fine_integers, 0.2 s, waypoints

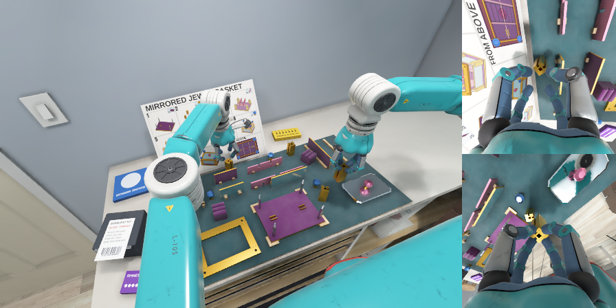R 376 -201 166, 0 0 -100, -100 3 0, 16, tips 0 -14 123, 15 0 122, 0 15 122, -14 0 122. L 626 68 105, 7 -6 -100, -76 -64 -1, 33, tips 0 23 123, 23 0 123, 0 -23 123, -23 0 123. Base. Camera 93 191 611, 71 -19 -68, -33 -94 -9
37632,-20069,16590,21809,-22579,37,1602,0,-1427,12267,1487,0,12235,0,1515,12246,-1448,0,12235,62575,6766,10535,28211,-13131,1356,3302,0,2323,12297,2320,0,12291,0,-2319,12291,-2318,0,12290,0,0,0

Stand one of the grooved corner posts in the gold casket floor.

34595,-14951,16650,21102,-23322,15,142,0,-74,11525,-363,0,11163,0,-313,11264,337,0,11170,62618,6798,10505,28214,-13122,1371,3410,0,2313,12267,2354,0,12302,0,-2354,12302,-2353,0,12301,62,-2,0
